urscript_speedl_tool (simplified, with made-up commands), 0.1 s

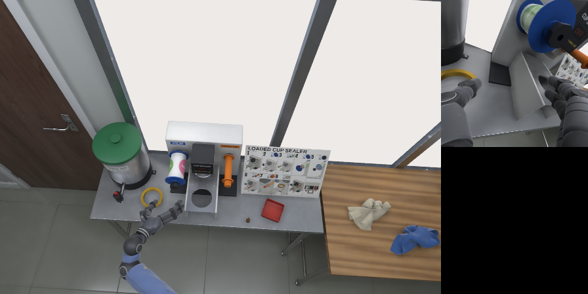R -222 1417 500, 42 36 83, 86 -45 -24, 130, tips 0 -77 176, 15 75 178, -15 75 178. Base. Camera 1550, 2 86 50, 100 -3 0

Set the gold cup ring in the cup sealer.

speedl(in_tool([-0.024, -0.226, 0.009, 0.27, -0.30, 0.43]), a=5)
rq_move(37)
set_thumb([0.000, 0.000, 0.000])
set_index([0.000, 0.000, 0.000])
set_middle([0.000, 0.000, 0.000])
set_base([0.000, 0.000, 0.00])
